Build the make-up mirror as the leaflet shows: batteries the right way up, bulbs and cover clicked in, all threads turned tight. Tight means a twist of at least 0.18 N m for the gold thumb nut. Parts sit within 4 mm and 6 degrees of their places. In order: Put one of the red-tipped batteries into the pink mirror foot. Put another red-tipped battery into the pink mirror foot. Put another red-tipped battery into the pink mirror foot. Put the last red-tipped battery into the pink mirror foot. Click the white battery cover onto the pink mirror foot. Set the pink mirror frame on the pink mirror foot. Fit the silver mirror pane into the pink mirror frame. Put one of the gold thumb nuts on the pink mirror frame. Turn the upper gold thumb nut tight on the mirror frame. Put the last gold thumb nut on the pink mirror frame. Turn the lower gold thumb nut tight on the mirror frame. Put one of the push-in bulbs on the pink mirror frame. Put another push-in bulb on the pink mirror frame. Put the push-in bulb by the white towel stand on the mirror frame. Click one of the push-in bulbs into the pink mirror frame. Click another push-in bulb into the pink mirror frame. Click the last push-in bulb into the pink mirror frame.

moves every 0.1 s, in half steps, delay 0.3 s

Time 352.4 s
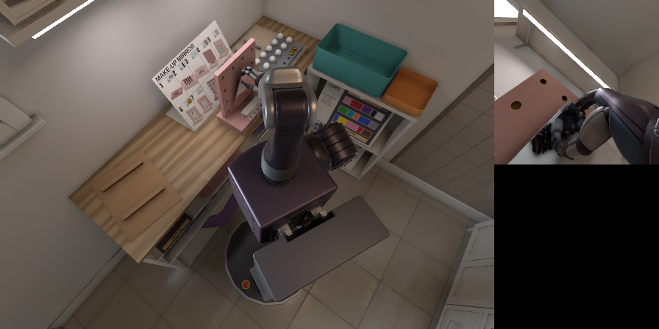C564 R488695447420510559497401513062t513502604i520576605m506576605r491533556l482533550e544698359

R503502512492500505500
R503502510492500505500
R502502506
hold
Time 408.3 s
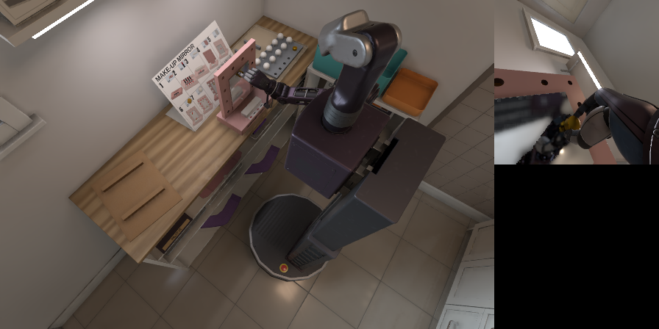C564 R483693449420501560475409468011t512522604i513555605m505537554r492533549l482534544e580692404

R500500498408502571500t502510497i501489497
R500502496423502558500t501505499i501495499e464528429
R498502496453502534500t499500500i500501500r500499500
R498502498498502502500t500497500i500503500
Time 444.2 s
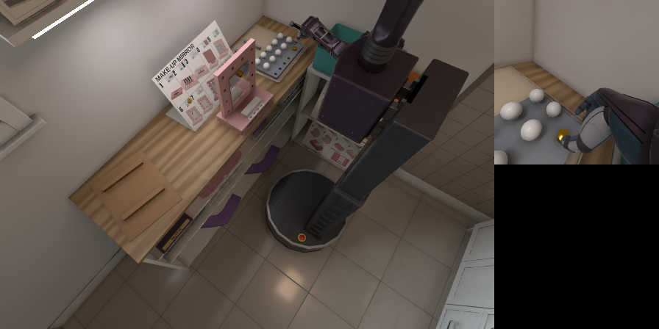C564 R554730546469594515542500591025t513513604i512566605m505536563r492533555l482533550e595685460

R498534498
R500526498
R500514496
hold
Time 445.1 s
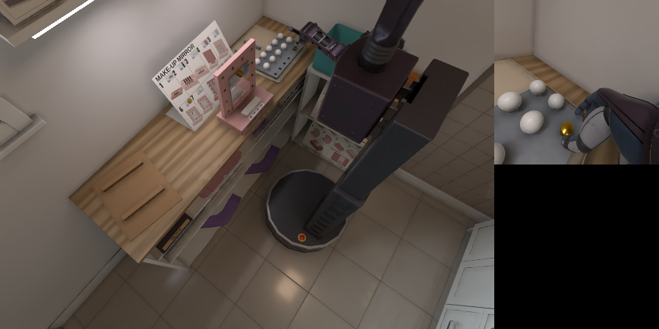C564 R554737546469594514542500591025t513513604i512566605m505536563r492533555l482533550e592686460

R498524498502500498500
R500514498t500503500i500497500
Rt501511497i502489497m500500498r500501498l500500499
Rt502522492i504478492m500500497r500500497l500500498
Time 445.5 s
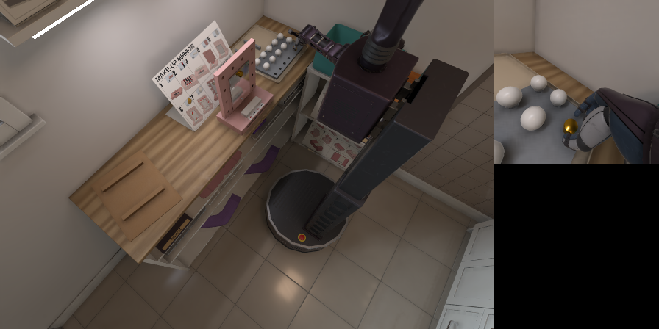C564 R553742546469594514542500591014t513521604i512558605m505536563r492533555l482533550e589686460

Rt502527489i504473488
Ri504474489m500500497r500500498l501500498
Rt502526489i502473488m500500497r500500498l501501498
Rt503526489r500500498
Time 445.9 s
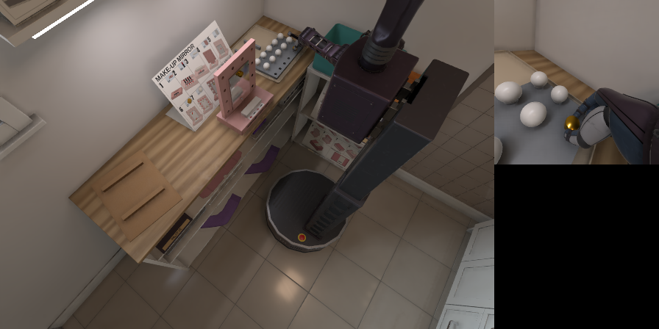C564 R553743546469594514542500591010t513524604i514556605m505536560r492534553l482533549e588686460

Rm500500497r500500498l500500498
R500498498
R500480498m500500497r500500498l500500498
R500458500
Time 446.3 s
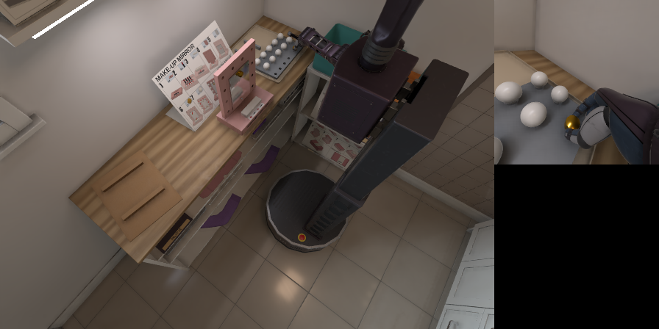C564 R553743546469594514542500591009t513524604i515556605m505536557r492534551l483534546e588686460

R500430498
R502412494t506526489m500501499r499501499l500501499
R511400489
R519396484
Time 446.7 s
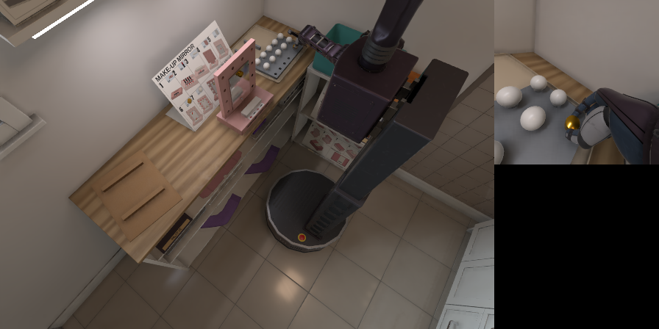C564 R553737547470594514542500591009t511524604i516555605m505536554r492533549l482534544e592686460

R524392482e547480512
R526392480t506527489r500501499l500501499
R526394482e556454527
R524398482e590404548
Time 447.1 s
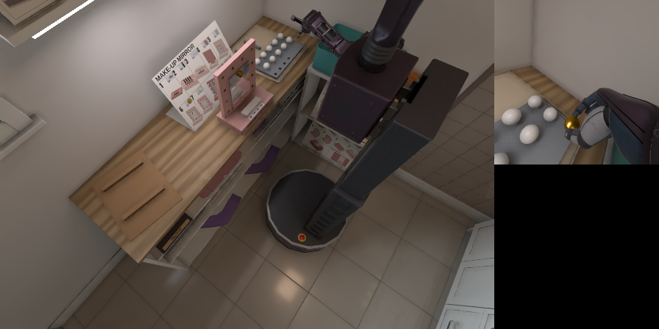C564 R556716544470594515542499591010t513524604i516555605m505537553r491534548l482535544e601684461

R524404482e602366555
R526408478e587362541
R520422482e556390525
R511442487e533420515
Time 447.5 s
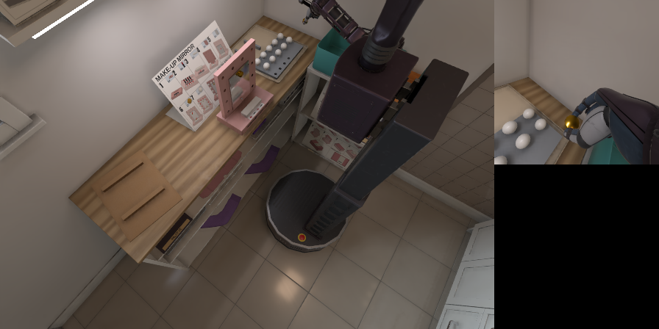C564 R561695541470594515542499591010t515524604i516555605m505537553r491535547l482535543e617666469

R505468492e517452507
hold
hold
hold
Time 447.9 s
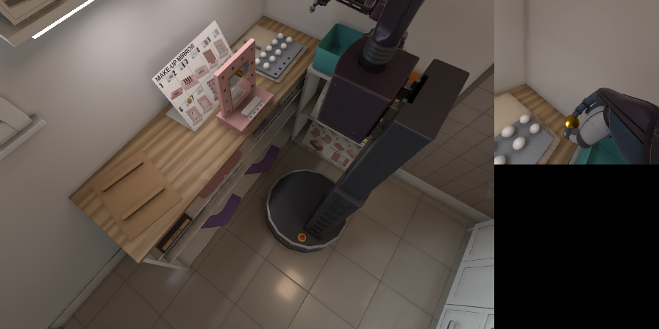C564 R565681538470594515542499591010t515524604i515555605m505537553r491535547l482535543e626649472

hold
R496500498498498500500
R492510495498492498500
R485522489497482494500
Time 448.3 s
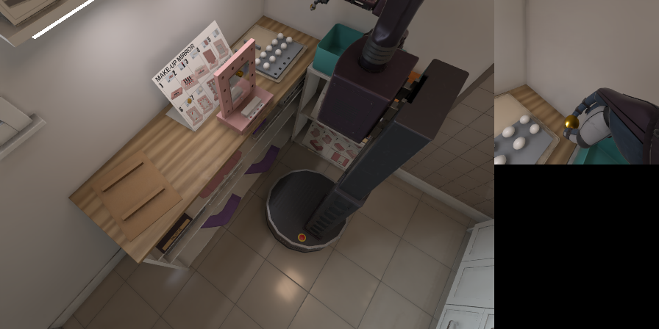C564 R565680538470594514542500591010t515524604i515555605m505537553r491535547l482535543e626648472

R477536484495472490500
R468546477491460485500
R460554471492450479500
R453560464492442475500
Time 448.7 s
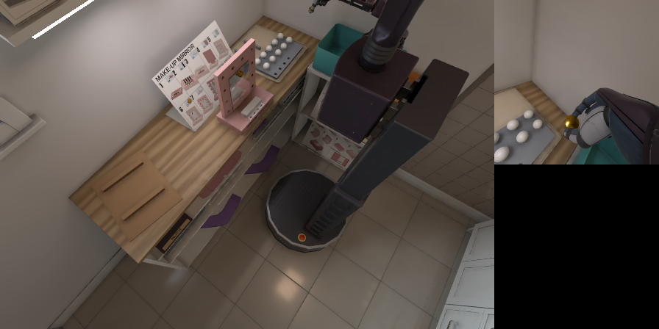C564 R563685536472596508530501595010t515524604i515555605m505537553r491535547l482535543e625650472

R445568455494432469500
R438570445499420462500
R427572432506408454500
R415576415517394445500
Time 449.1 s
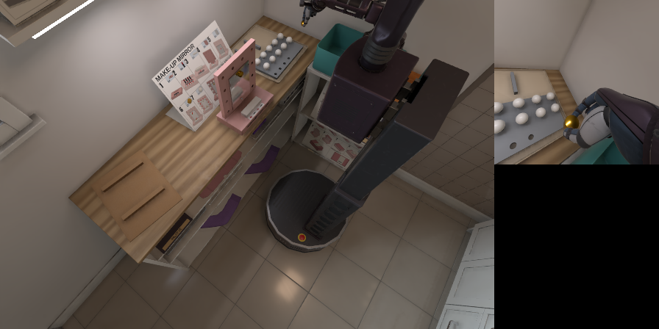C564 R554698528491599494489505599010t515524604i515555605m505537553r491535547l482535543e620656473

R402576394535378441500
R394568375553368444500
R398554369560374459500
R409540366560384475500
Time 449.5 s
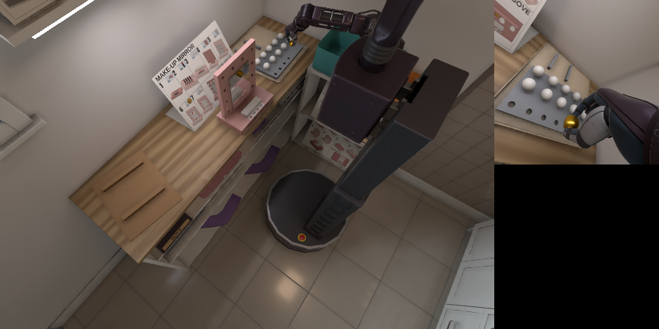C564 R537715511529594515425512565010t515524604i515555605m505537553r491535547l482535543e607666473

R417526365557394491500e487546467
R421516359552398502500e495546463
R424508347547400512500e499540466
R436498350539408517500e500530472
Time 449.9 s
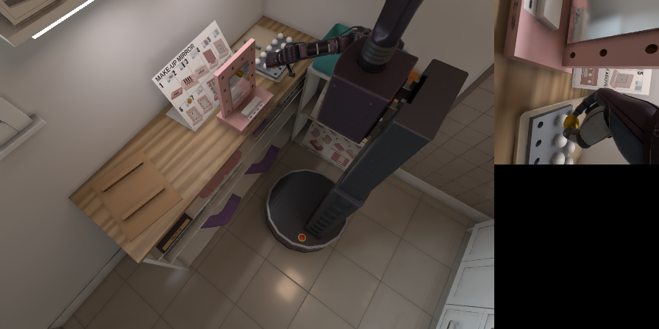C564 R516723485507568573402519492010t515524604i515555605m505537553r491535547l482535543e600676468

R451492366529422518500e500522478
R465490385519438516500
R477488408513454513500
R485490439507470511500
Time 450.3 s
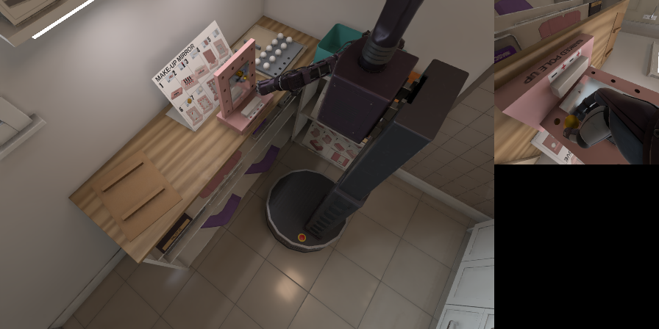C564 R500722454449542575425521437010t515524604i515555605m505537553r491535547l482535543e599684461

R492496469502484504500
hold
hold
hold
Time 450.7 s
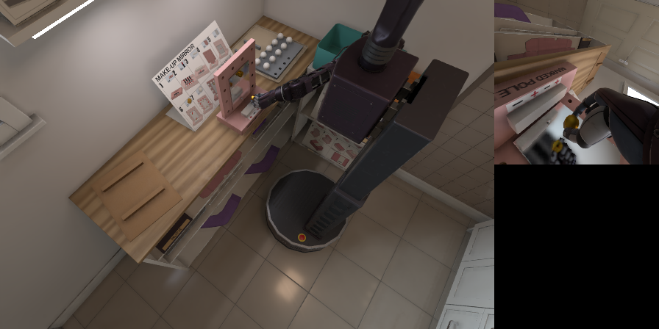C564 R496720439429533563441521422010t515524604i515555605m505537553r491535547l482535543e597685460

hold
hold
R487512509
R474524520
R468532525
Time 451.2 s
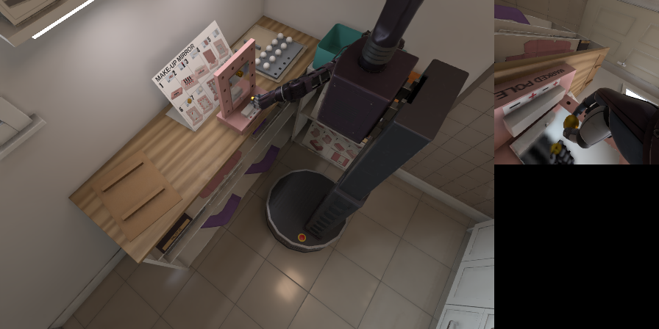C564 R496720439429534562441521422010t515524604i515555605m505537553r491535547l482535543e597685460

R466534523500500502500
R470532520
R479528514
R485524511
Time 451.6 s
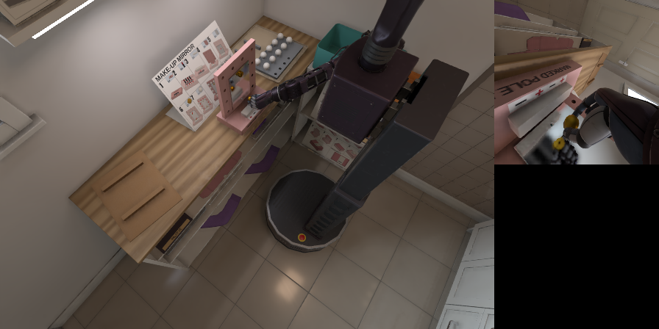C564 R491725444429533562441521422010t515524604i515555605m505537553r491535547l482535543e593687458

R492520505
R496512502t504527488r500501500
R498504498
hold
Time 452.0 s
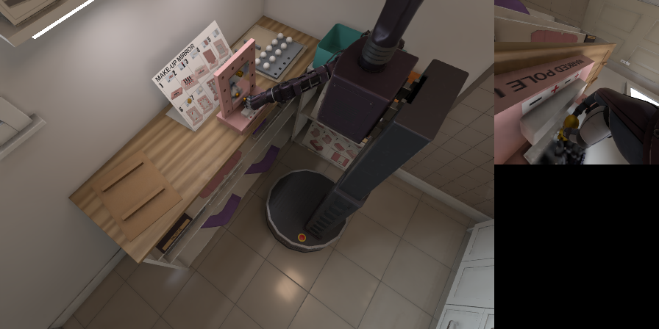C564 R487731447429533562441520422010t515524604i515555605m505537553r491535547l482535543e590689456

hold
R494498502500500498500
R488494505498500496500
R485496507
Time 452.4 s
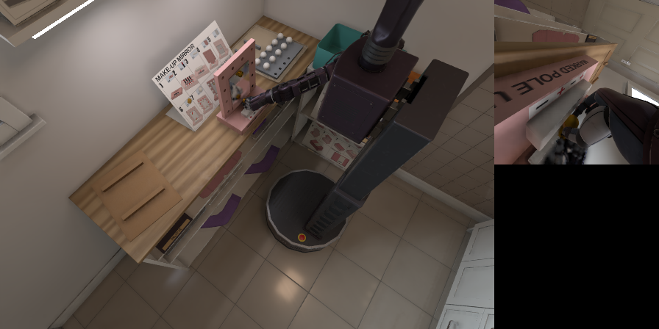C564 R486732447429533562441520422010t518524604i515555605m505537553r492536547l482535543e590689456

R490498505498500500500
R494498502487498509500t500527489
R496498502476500518500
R498500502470500524500
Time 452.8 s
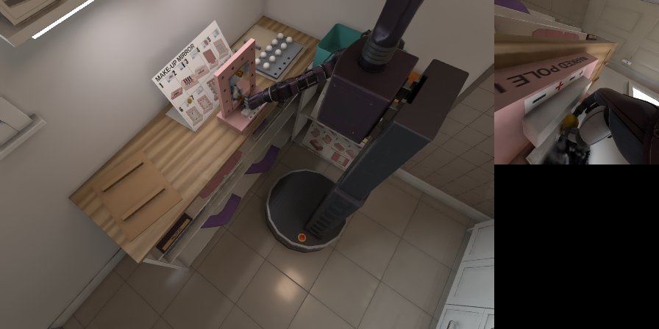C564 R484732449430535562441521422010t518524604i515555605m505537553r492536547l482535543e588688457

R498500502470500524500
R500500502470500522500
R498500504470500524500
R498502504470500524500
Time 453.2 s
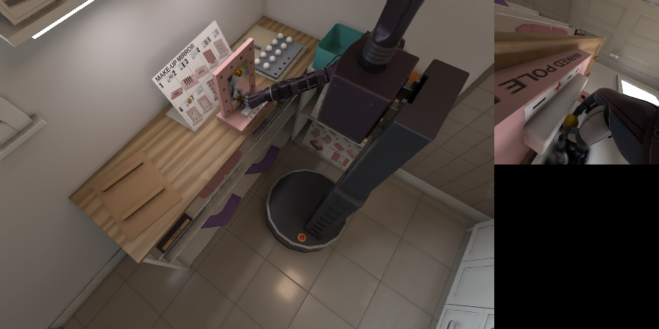C564 R484732449425536555440499420010t518524604i515555605m505537553r492536547l482535543e593694449

R500500502472500522500
R498500502483500515500t499527489
hold
hold
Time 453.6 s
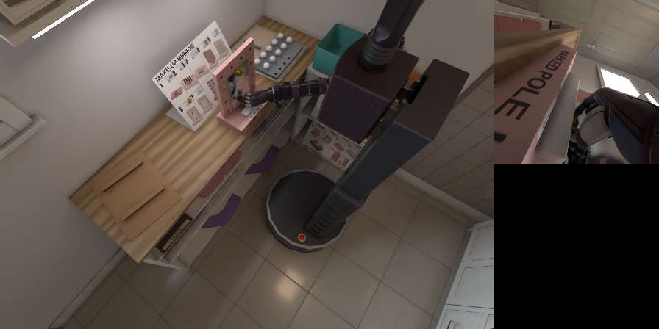C564 R484732449419534547443472423010t518524604i515555605m505537553r492536547l482535543e594699439

hold
R504500496504502498500
R509500491508502495500
R507500491517500487500
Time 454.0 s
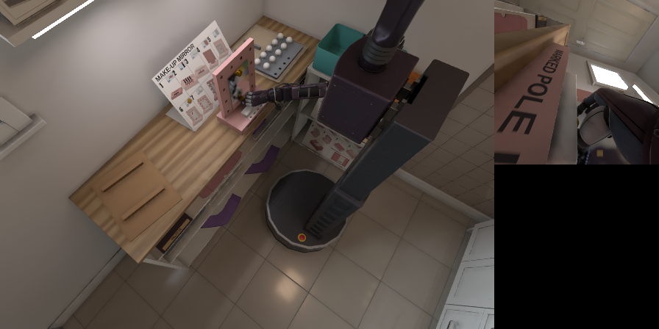C564 R484732449417533546445466424010t517524604i515555605m505537553r492536547l482535543e594700437

R500498494526500480500
R498498496530500478500
R498500496530500476500
R496500496530500476500
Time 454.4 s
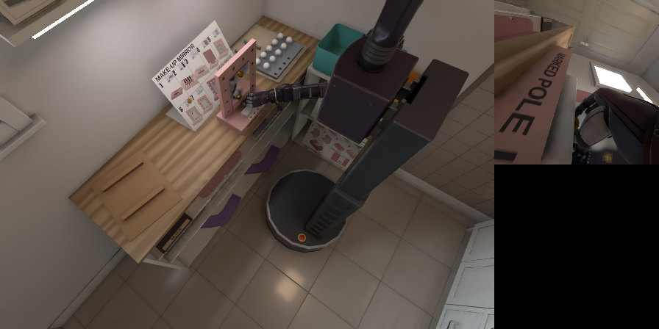C564 R486732448420534549442476422010t515524604i515555605m505537553r492536547l482535543e596698441

R496498496530500476500
R498498496528500478500
R500500498522500482500
R500500498513498489500
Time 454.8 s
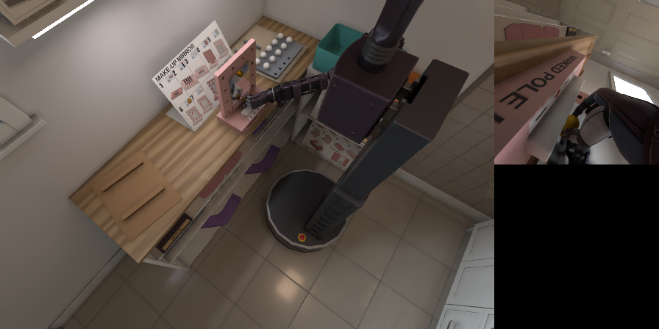C564 R485732448426535557440504420010t514524604i515555605m505537553r492536547l482535543e592691453

hold
hold
hold
R496502498500506502500
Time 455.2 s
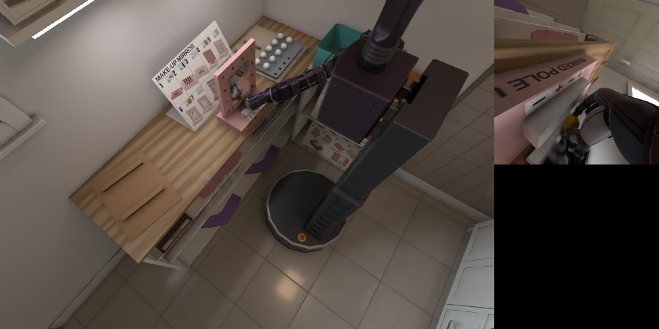C564 R486732448429535562442521421010t514524604i515555605m505537553r492536547l482535543e588687458

R492502499502512502500
R490500503502510502500
R492500505498504502500
R494500503487500509500
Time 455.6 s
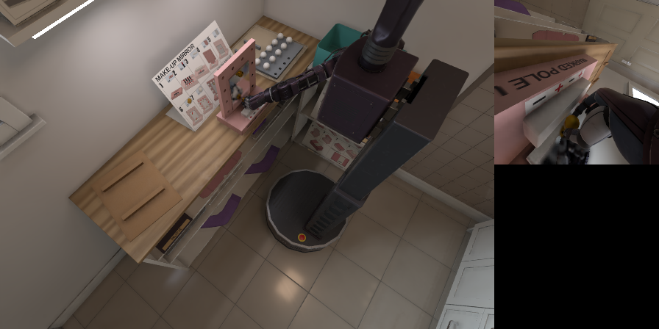C564 R485732448431534563440521423010t514524604i515555605m505537553r492536547l482535543e588689456

R498500500476500518500
R500498500472500524500t505527488
R500498500470498524500
R500500500470498522500
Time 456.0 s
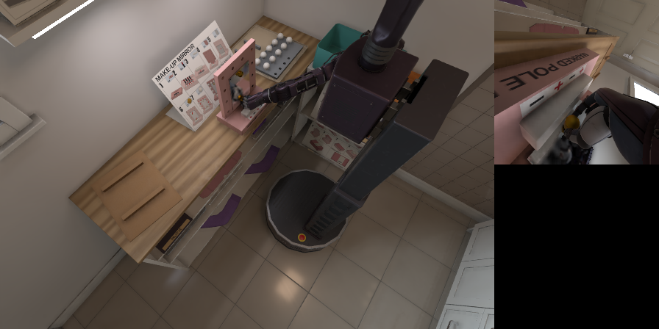C564 R484732449431535564436513424010t513524604i516555605m505537553r492536547l482535543e590692453

R500500500470500522500
R500500500470500522500
R500502500472500522500
R500502498483500515500
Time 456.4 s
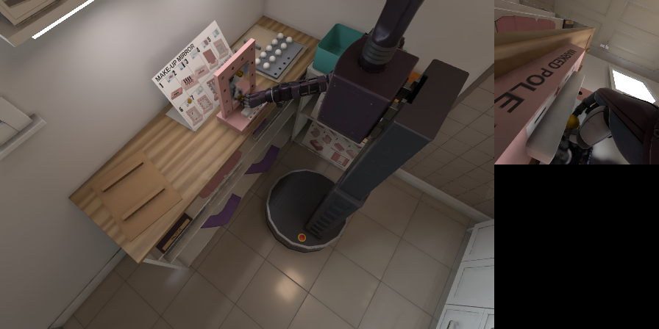C564 R484732449425536555437485424010t515524604i516555605m505537553r492536547l482535543e594698441

R500500498
hold
hold
Rt502514496i500486496
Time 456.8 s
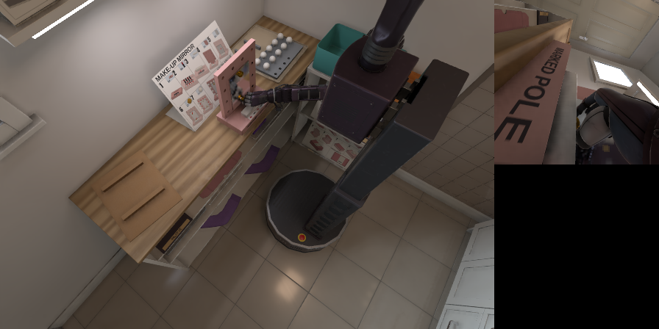C564 R484732449420535549440466428010t515524604i515555605m505537553r492536547l482535543e594701434

Rt499500500i500499500
Rt500498500i501502500
Rt500497500i501503500
hold
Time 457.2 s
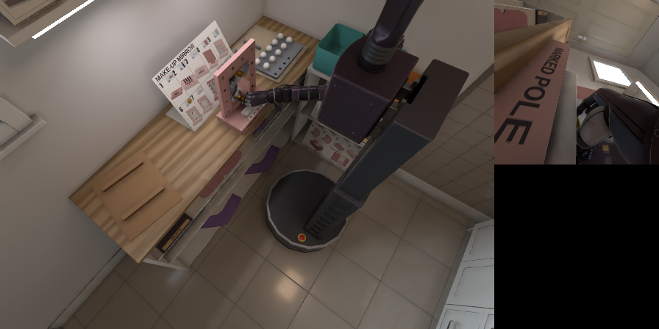C564 R484732449420535549440466428012t515522604i515557605m505537553r492536547l482535543e594701434

hold
Rt500497500i500499500m500500501r500499501l500499501
Rt499498500i498500500m500499505r500499504l500500502
Ri498501500m500500505r500499503l500499503
Rt498499500i498502500m500500505r500499505l501498505
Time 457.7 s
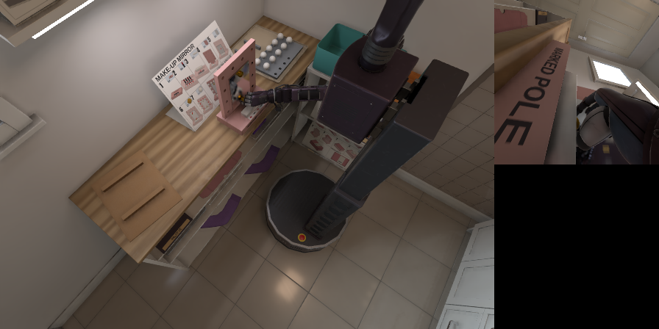C564 R484732449420535549440466427016t515520604i516559605m505537553r492536547l482535543e594701434

R496498498507500489500m500500505r500499504
R492496495517498469500i499501500r500499504l500500502
R492494495524498454500r500500502l500500502
R496498498526500448500e444406642
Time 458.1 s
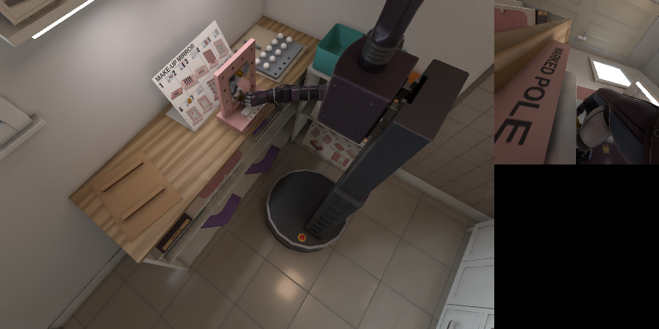C564 R484732449421536550439469427018t513518604i513560605m505537560r492534553l482533548e594701436

R500502502529500444500t500502500
R498502500529498442500
R496500498529498444500
R494498496527498444500
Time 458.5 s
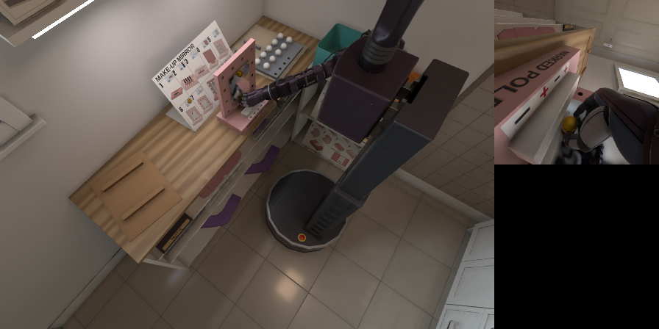C564 R483731449437551558435506424018t513517604i513560605m505536562r492534555l482533550e584684462

R495498494524498454500t500504500i500495500
R497498494516500471500
R498498494494500500500t500501500i500498500
R500496500460500529500t500509498i501490497m500500499l500500499
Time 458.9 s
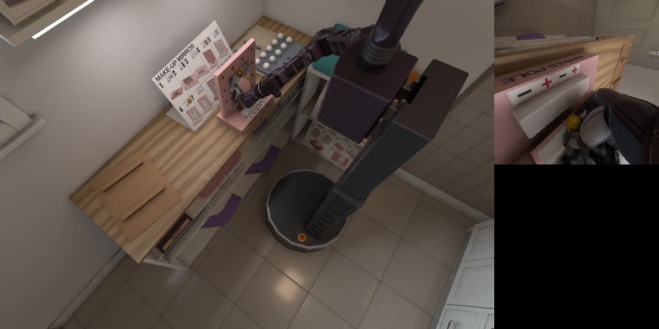C564 R484732449457559569445544429016t513519604i513560605m505536562r492534555l482533550e566671469

R504496504436500547500t502519494i503481493m500500497r500500498l500500498
R505498506427500554500t503526491i504476490l501500498
R506500504427498556500i504475490m500500497r500500498l501500498
R506500502429498556500m500500497r500500498l501500498
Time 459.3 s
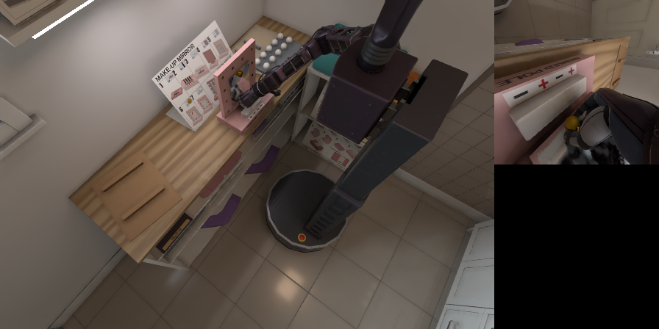C564 R483732449449566555440518422011t512523604i513555605m505536561r492534555l482533549e574673470

R506502504442500547500t502513496i502488496m500500499r500500499l500500499
R506502502465500529500t500501500i500501500m500500502r500500501l500500501
R500500498500500502500t500498500i500503500m500500502
R495498492538500473500i500502500l500500501
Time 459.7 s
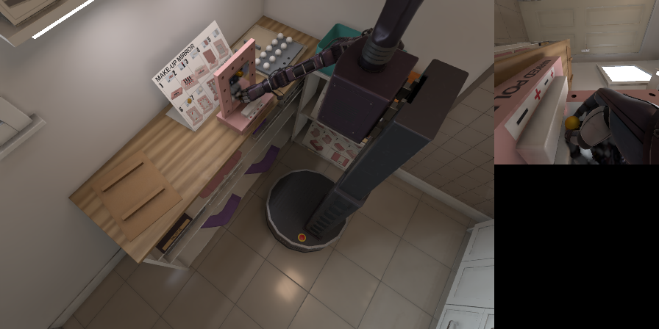C564 R484732449424561522445458428010t512523604i513554605m506536557r492534552l483533547e587684463

R493496489564500453500t500498500
R493496491571502448500e434438545
R495498492571502446500e415446527
R497502490571500444500
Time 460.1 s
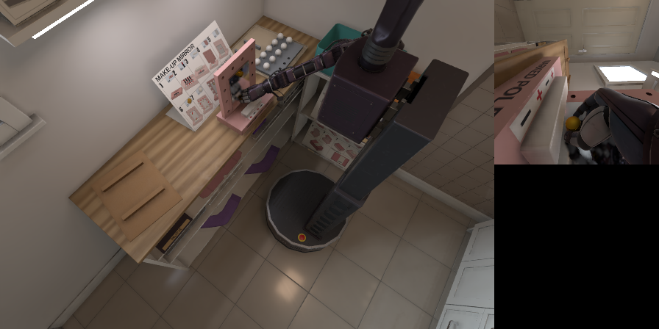C564 R483732449433565535441482421015t512520604i513558605m506536559r492534553l482533548e584679467

R497500492560500455500t501505499i501497499m500500503r500500502l500500502
R498498496536500473500t502518495i502484495m500500501r500501500l500500501
R502500498500500498500t504531488i505471488m500500498r500501498l500500498
R504500500460500527500t505539479i507463478l501500498
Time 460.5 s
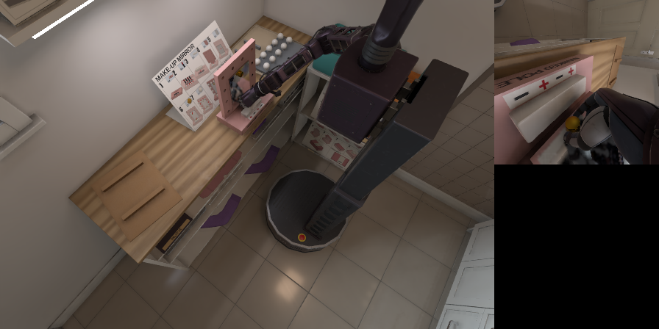C564 R483732449457560567445542428014t512520604i513557605m506536560r492534554l482533549e566670469

R506498502436500547500t505535482i506467482m500500497r500500498l501500498
R506498504427500554500t505531486i505472486m500500497r500500498l501500498
R506500504425500556500t505526489i504475489r500500498
R506502504427498556500t504520493i502480492m500500497r500500498l500500498
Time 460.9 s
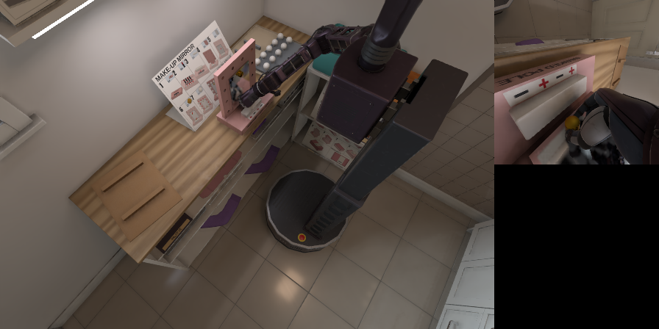C564 R483732449448566555441519422008t511524603i513554604m506536558r492535552l483533547e574672470

R506504502442498545500t502511497i501490497m500500499r500500499l500500499
R504502500465500529500t500501500i502500500m500500502r500500501l500500501
R500500498500500502500t500499500i501502500m500500502
R495500494539500471500t500497500i501503500
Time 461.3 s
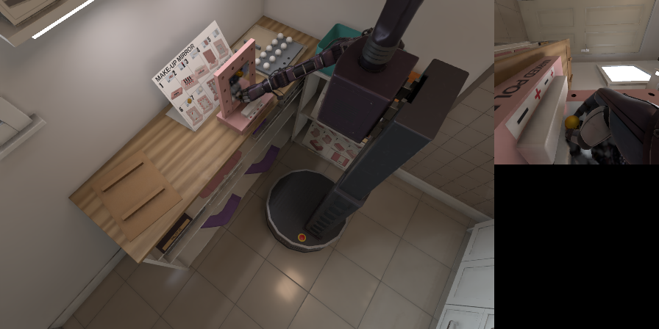C564 R484732449424561522446458427010t511523604i513555604m506536555r492534550l482533545e587684462

R493498489562500453500
R493498491571502448500i500501500
R495500492573502446500t500500499i500499500e409440531
R497500492573500444500
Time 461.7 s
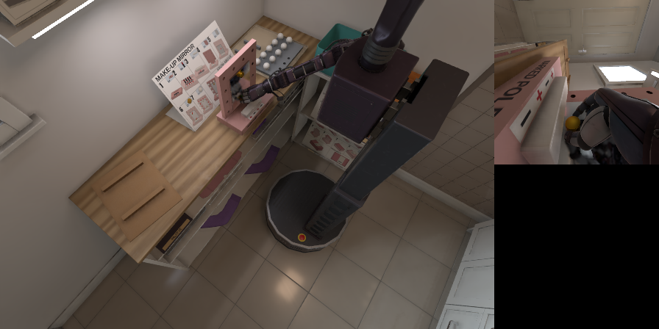C564 R483732449433566535441481421015t512520604i514558605m506536556r492534551l482533546e584679467

R499500492560500453500t501499501i499498501m500500506r500499504l500500504
R498498496537500471500t501504500i499498500
R500500498500500498500t502519496i501483495m500500502r499500501l500500501
R502500502460500529500t500503500i499500500m499500501r499500501l500500501
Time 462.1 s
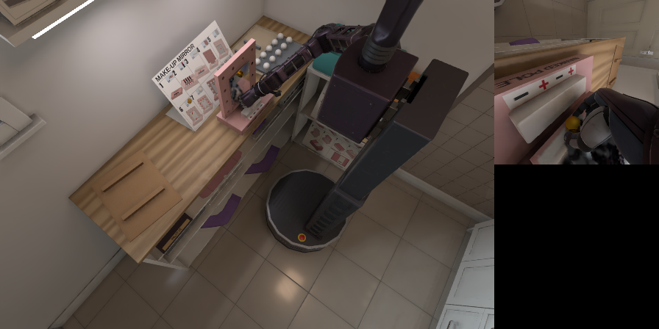C564 R483732449457560567445542427015t512519603i514557605m506536558r492534552l482533547e565669470

R506498504434502547500t501512497i501488496l500500499
R506498504427500554500t504526490i505476489m500500498r500501498l500500498
R504500504427498556500t505529488i506471486r500500497l501500498
R506502504427498556500t504525491i505476490m500500497l501500498
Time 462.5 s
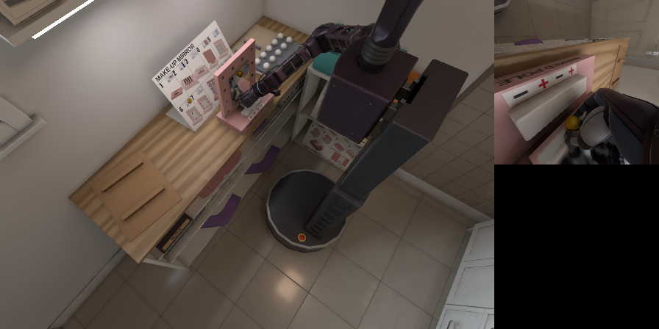C564 R483732449448566555440518422011t511522604i513555605m505536562r491533555l482533550e573671471

R508504505442500545500t501513496i502488496m500499500r500499500l501500500
R506504502465500529500t499500500i500501500m500500502r500500502l500500501
R500500498500500502500t500498500i500502500
R495498494539500471500t500497500i500502500
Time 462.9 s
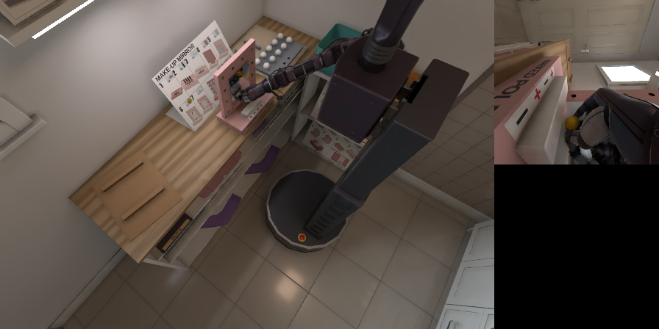C564 R484732449424561522445458427009t512523604i513554605m505536559r491533552l482533547e588684462

R493498491562500453500
R495498492571502448500e425424556
R495500492573502446500e405432534
R495502492573500444500
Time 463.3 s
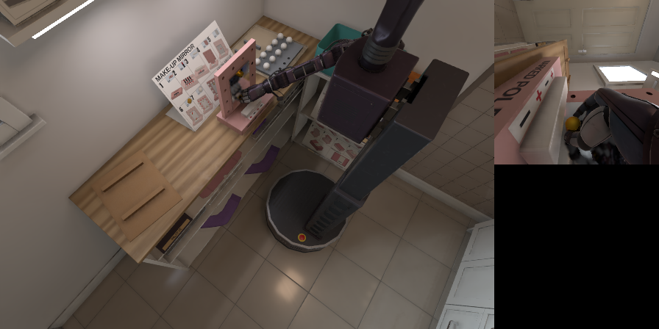C564 R483732449436566539440489420015t512519604i513557605m505536561r491534554l482533548e583678467

R497500494560500453500t501505500i500497500m500500501r500500501l500500502
R498498494535500471500t502518495i502484495m500500499r500501500l501500500
R502498498498500500500t504532487i505470486m500500498r500500498l500500498
R504498500460500529500m500500497l501500498
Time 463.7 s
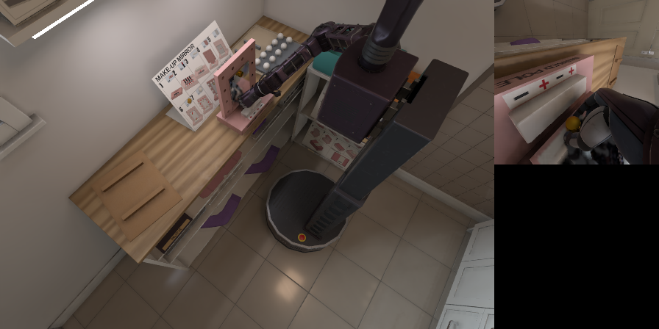C564 R483732449457560567445542428013t512520604i513556605m505536561r492534554l482533549e563667470

R506498502436500547500t503526490i505475489m500500497r500500498l501500498
R506498502427500554500m500500497r500500498l501500498
R506500502427500556500t503523492i503478491r500500498
R506502504427498556500t503518494i503484494m500500497r500500498l500500498
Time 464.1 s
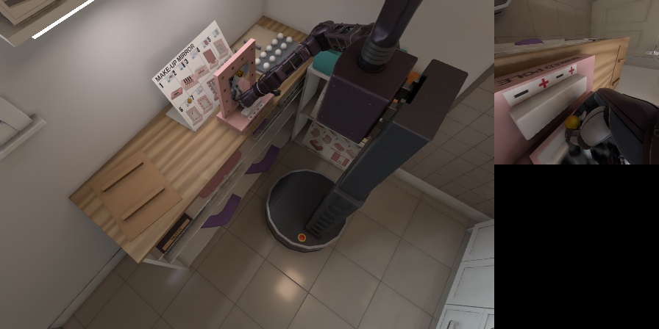C564 R483732449448566555441518422009t512524604i513554604m506536558r492534552l483533547e572670471

R508506505440498545500t500510498i498491497m500500499r500500499l500500499
R504504502465500529500t501500500i491500499m500500501r500500501l500500501
R502500502485502515500t502498500i496501500m500500502
Rt503497500i499504500
